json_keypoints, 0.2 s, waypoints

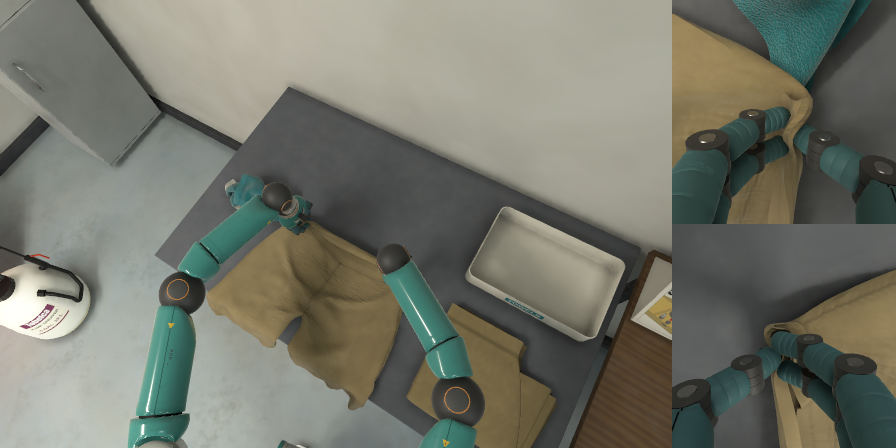R 665 -37 52, 17 -3 -98, -97 16 -18, 0, tips 0 -11 144, 12 -1 146, -12 2 146. L 710 271 50, 17 -3 -99, 97 -16 17, 0, tips 0 13 145, 12 -4 147, -12 -3 146. Base. Camera 349 -112 1170, 32 24 -92, 39 -91 -10
{"right": {"points": [644.2, -33.0, 170.0, 674.7, -38.8, 53.7, 655.3, -35.5, 50.1], "thumb": [0.0, -10.9, 143.9], "index": [11.5, -0.7, 146.1], "middle": [-11.5, 1.7, 145.8]}, "left": {"points": [689.7, 274.5, 167.9, 719.5, 269.9, 51.3, 700.0, 273.0, 48.0], "thumb": [0.0, 13.2, 144.6], "index": [11.5, -3.6, 147.3], "middle": [-11.5, -2.9, 145.9]}, "base": [0.0, 0.0, 0.000]}

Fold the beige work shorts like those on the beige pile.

{"right": {"points": [644.5, -33.1, 169.9, 675.2, -39.1, 53.6, 655.5, -35.8, 50.0], "thumb": [0.0, 16.0, 127.7], "index": [11.5, -23.2, 131.1], "middle": [-11.5, -19.9, 132.4]}, "left": {"points": [690.1, 275.0, 167.8, 719.9, 270.4, 51.2, 700.4, 273.5, 47.9], "thumb": [0.0, -16.3, 127.3], "index": [11.5, 22.7, 131.6], "middle": [-11.5, 19.6, 132.2]}, "base": [0.7, -0.2, 0.000]}
